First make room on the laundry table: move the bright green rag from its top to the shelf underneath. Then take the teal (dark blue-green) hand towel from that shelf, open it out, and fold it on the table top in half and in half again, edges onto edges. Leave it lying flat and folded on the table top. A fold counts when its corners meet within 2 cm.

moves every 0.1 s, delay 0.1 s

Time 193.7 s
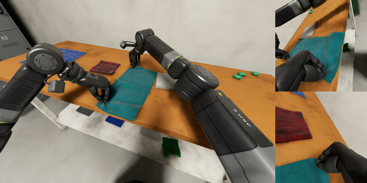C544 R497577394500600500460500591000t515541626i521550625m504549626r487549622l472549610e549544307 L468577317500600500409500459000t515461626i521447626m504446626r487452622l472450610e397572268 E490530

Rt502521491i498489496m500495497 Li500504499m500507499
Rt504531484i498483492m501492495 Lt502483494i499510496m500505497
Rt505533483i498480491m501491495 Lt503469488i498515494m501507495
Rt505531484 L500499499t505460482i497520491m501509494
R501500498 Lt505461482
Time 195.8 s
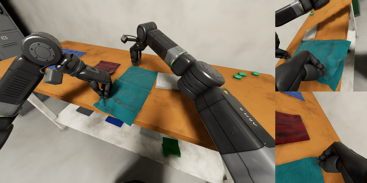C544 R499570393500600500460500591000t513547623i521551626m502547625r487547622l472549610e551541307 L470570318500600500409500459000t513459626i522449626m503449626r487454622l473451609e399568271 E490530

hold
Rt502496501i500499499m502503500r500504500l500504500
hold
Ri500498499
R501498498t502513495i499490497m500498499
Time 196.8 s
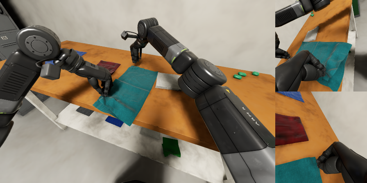C544 R500567393500600500460500591000t514542624i521550626m503550625r487551622l472553610e551539307 L471568317500600500409500459000t513459626i522449626m503449626r487454622l473451609e400566272 E490530

Rt501502499
Rm500499500
hold
Rt501503499i501501500
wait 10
Ri500502501
hold
Ri500502500
Rt500503499
hold
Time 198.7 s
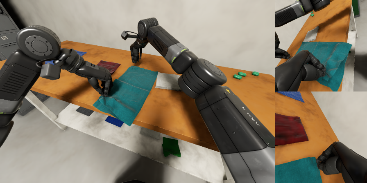C544 R500567393500600500460500591000t514542624i522551626m504550625r487551622l472553610e551539307 L471568317500600500409500459000t513459626i522449626m503449626r487454622l473451609e400566272 E490530

Rt500502499i500501500
hold
Rt501503499
Ri500501500
Rt501504499
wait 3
Rt501503498i501502500
hold
hold
R500501498t500504499
R500504497t500501500i501505501m500502500r500503500l500503500
R500506496t500490501i501513502m500511501r500511501l499508500
R500506496t500481501i501520502m500515501r500515500l500517500
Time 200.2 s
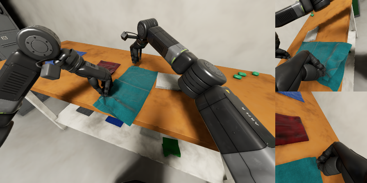C544 R499568392500600500460500591000t513541623i522549625m504550625r487552622l472554610e552540307 L471568317500600500409500459000t513459626i522449626m503449626r487454622l473451609e400566272 E490530

R500506496t501481500i501521501m500517500r500517500l500514500
R499506496i499515499m500512499
R500506497t501495500l501506499
R500506497i499502499
R501506498i499500499
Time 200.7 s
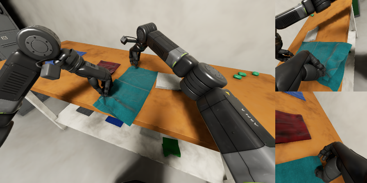C544 R499572391500600500460500591035t514521624i522572627m504570625r487571622l472571610e554543307 L471568317500600500409500459000t513459626i522449626m503449626r487454622l473451609e400566272 E490530

R500506498t500501500
R500506498
R500506498t501501500i500499499
R501505498
R501505498
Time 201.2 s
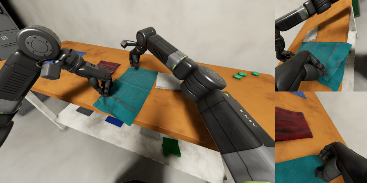C544 R499576391500600500460500591035t514522624i521572626m504571625r487572622l473574609e556545308 L471568317500600500409500459000t513459626i522449626m503449626r487454622l473451609e400566272 E490530

hold
hold
hold
hold
R500499499
R500500499
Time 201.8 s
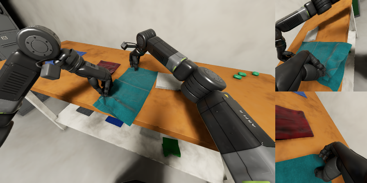C544 R499578391500600500460500591034t515522624i521571625m504571625r487572622l473574609e556546308 L471568317500600500409500459000t513459626i522449626m503449626r487454622l473451609e400566272 E490530

hold
hold
Rt500504500i500497500m500496500r500494500l500495500
hold
Rt500504500m500496500r500494500l500495500
Rt500504500i500497500m500496500r500494500l500495500
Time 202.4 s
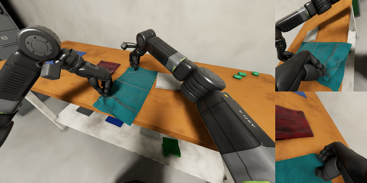C544 R499578391500600500460500591028t515525624i521569625m504567625r487567622l473569609e556546308 L471568317500600500409500459000t513459626i522449626m503449626r487454622l473451609e400566272 E490530

Rt500504500m500496500r500494500l500495500
Rt500504500i500497500m500496500r500494500l500495500
Rt500504500i500497500m500495500r500494500l500496500
Rt500504500r500494500l500496500
Rt500504500i500497500m500495500r500494500l500496500
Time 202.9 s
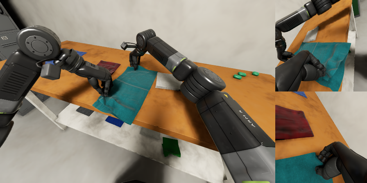C544 R499578391500600500460500591019t515529624i521565625m504561625r487558622l472562609e556546308 L471568318500600500409500459000t513459626i522449626m503449626r487454622l473451609e400566272 E490530

Rt500505500i500497500m500495500r500494499l500496500
Rt500505500m500495500r501494499l500496500
Rt499505500i500497500m500495500r501494500l500496500
Rt499505500i500497501m500495500l500495500
Rt500505500i500497501m500495500r500497500l500495500
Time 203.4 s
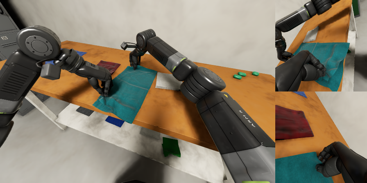C544 R499578391500600500460500591007t515535625i521561625m504554625r488549622l472556609e556546308 L471568318500600500409500459000t513459626i522449626m503449626r487454622l473451609e400566272 E490530

Rt500506500i500496500m500495500l500495500
Rt500507500i500494500m501494500l501495500
R501499499t500508499i500494499
Rt500504499i500494500
Ri500493499
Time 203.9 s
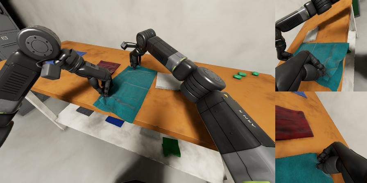C544 R499577391500600500460500591001t515537626i521556626m504550627r488547622l473549609e556546308 L471568318500600500409500459000t513459626i522449626m503449626r487453622l473451609e400566272 E490530

Ri500492498m500497498
Rt500511497i499494498m500495498
Rt502524492i498489496m500492496
Rt503535484i498484492m501489494
R501499499t504539481i498480491m502488493
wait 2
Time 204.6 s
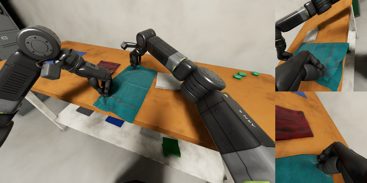C544 R499577391500600500460500591000t515538626i523552626m502550627r488547622l473549609e556546308 L471568318500600500409500459000t513459626i522449626m503448626r487453622l473451609e400566272 E490530

hold
hold
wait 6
R503489498
R504479497
R505474497
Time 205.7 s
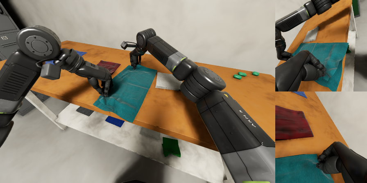C544 R499576391500600500460500591000t515540625i521553626m502549626r488547622l473549609e556545308 L471568317500600500409500459000t513459626i522449626m503448626r487453622l473451609e400566272 E490530

R504478497
R503486498
R501494498
hold
hold
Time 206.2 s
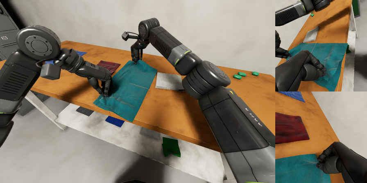C544 R501567390500600500460500591000t515540625i521553626m502549626r488547622l473549609e555541307 L471568317500600500409500459000t513459626i522449626m503448626r487454622l473451609e400566272 E490530

hold
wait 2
R507492496 L506491497501501498500
R513484494 L511484494501501496500
R517479492 L515479493502501495500
R517479492 L516479493502501495500
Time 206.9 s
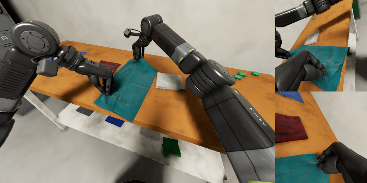C544 R504563389500600500460500591000t515540625i521553626m502549626r488547622l473549609e558540307 L474563316504600501409504460000t513459626i522449626m503449626r487454622l473451609e401565273 E490530

R516481493 L514481494502501496500
R513484494 L511484495502501497500
R508489495 L507489496501501498500
Li497520491
hold
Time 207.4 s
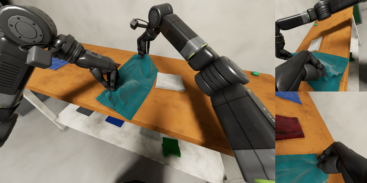C544 R510556387500600500460500591000t515540625i521553626m502549626r488547622l473549609e564537306 L479556314509599504408510461000t513459626i522449626m503449626r487454622l473451609e404563276 E490530

hold
hold
R501499499500501500500
hold
hold
hold
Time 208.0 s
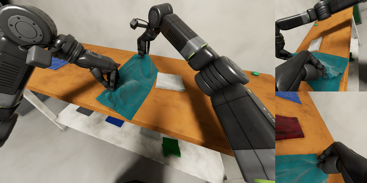C544 R510556387500600500460500592000t515540625i521554626m502549626r488547622l473549609e564537306 L479556314509599504408510461000t512459625i522451625m503448626r487454622l473451609e404563276 E490530

hold
R495509504 L496507504499499502500
R490520509 L492514509499499503500
R487528513 L490518513498499504500
R488527514 L490518513498498505500
R489527511 L490518511499498504500
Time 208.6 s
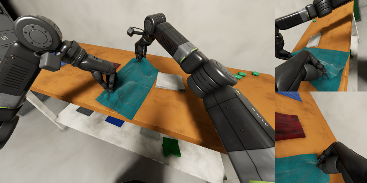C544 R506565391500600500460500592000t515540625i521554626m502549626r488547622l473549609e559539307 L476562318505600501408505460000t512458625i522451625m503448626r487454622l473451609e404564275 E490530

R491526509 L491518510499499504500
R493524505 L493516508
R497517502 L496512505
R500509499 L498506502
hold
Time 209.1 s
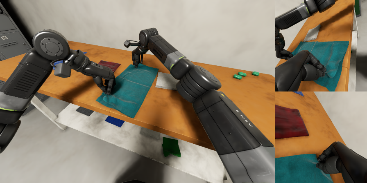C544 R502577395500600500460500592000t515540625i521554626m502549626r488547622l473549609e552545307 L472571323500600500409500459000t512458625i522451625m503448626r487454622l473451609e403567274 E490530

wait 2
Rt504535483i498480491m503489494r500501500l499501500
Rt502522490i499490495m502497497r500504500l498507502
Rt500495498i500510499m501514499r499520502l497520502
Rt499477500i500523499m501522499r499528501l500527500
Rt499471500i499522499m501523499r500522500l501521499
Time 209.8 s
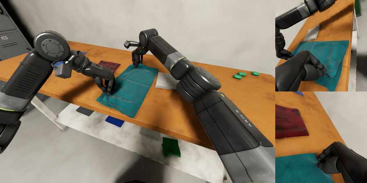C544 R502577395500600500460500592000t516542624i521556626m502552626r487552622l471556611e552545307 L472571323500600500409500459000t512458625i522451625m503448626r487454622l473451609e403568274 E490530

Ri499521499m502514499
Rt500491500i498514499m502510500r501507499l501507499
Ri499509499
Ri500500501m500503501
Ri501495501
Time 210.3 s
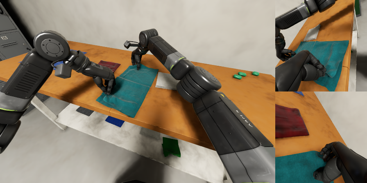C544 R502577395500600500460500592051t515514625i520584624m504577625r488577622l472580609e552546307 L472571323500600500409500459000t512458625i522451625m503448626r487454622l473451609e403568274 E490530

Ri501494501
L500499499
R500500498i500497500
hold
R501501498
Rm500501500
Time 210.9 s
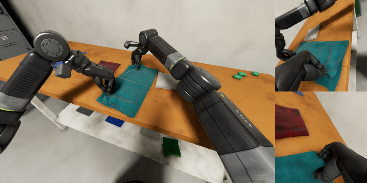C544 R502577395500600500460500592048t515515625i521578625m504578626r488579622l472581609e552546307 L472571323500600500409500459000t512458625i522451625m503448626r487454622l473451609e403568274 E490530

hold
hold
hold
Rt500501500
Rt500501499
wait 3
Rm500501500
R501496498
R501492498
R500488498
